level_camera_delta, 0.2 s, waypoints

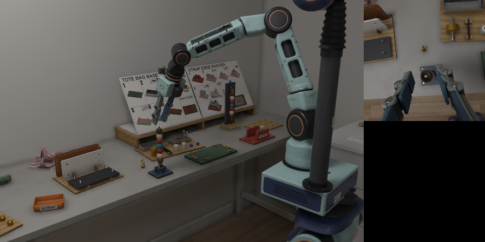R -93 432 1432, -31 92 25, 66 1 75, 39. Base. Camera 677, 0 30 95, 100 1 0

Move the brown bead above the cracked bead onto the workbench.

R500511500
